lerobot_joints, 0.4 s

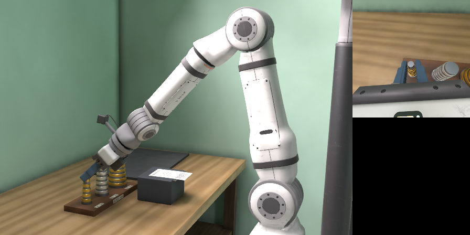R joints 2 6 131 110 9 62, 579 15 100, 71 12 -69, 17 -99 0, 19. Torso joints 359. Base. Camera -77 1003 465, 36 -92 -17, -93 -37 2
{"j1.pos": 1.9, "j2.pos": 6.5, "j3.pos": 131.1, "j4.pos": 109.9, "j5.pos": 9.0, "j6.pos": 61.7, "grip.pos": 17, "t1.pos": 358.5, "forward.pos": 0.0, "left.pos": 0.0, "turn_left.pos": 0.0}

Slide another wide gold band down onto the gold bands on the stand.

{"j1.pos": 1.9, "j2.pos": 6.6, "j3.pos": 131.1, "j4.pos": 110.4, "j5.pos": 9.1, "j6.pos": 61.2, "grip.pos": 30, "t1.pos": 358.5, "forward.pos": 0.2, "left.pos": 0.0, "turn_left.pos": 0.0}
